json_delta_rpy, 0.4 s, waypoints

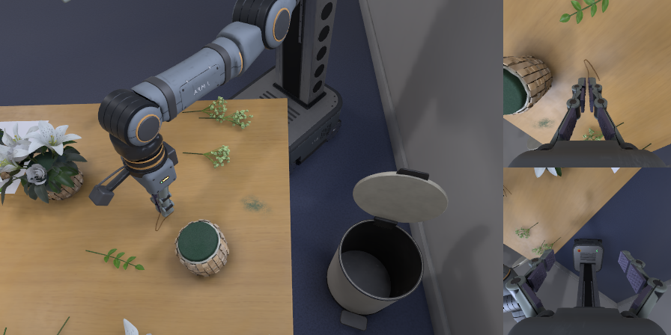R 603 26 1055, 0 0 -100, 0 -100 0, 106. L 700 368 795, 16 3 -99, 11 -99 -1, 4. Camera 719 708 1354, -30 -43 -85, -73 68 -8

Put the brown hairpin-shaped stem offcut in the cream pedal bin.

{"right": {"position": {"x": 0.0, "y": -0.1, "z": -0.2}, "rotation": {"roll": 0.1, "pitch": -0.1, "yaw": 0.0}}, "left": {"position": {"x": 23.6, "y": -3.6, "z": -18.8}, "rotation": {"roll": -0.2, "pitch": -5.5, "yaw": 24.3}, "grip": 0.30}}
